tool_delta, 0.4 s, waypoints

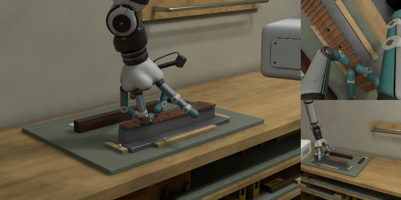R -3 347 1153, 23 96 19, -73 30 -62, 18, tips 0 -18 133, 111 -36 131, 11 13 132, -10 14 132, -113 -37 129. Base. Camera 415, -1 26 97, 100 2 0

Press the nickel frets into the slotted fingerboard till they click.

R501482499502500500502t500500500i502499497m500501501r499502502l500500500 B500500500
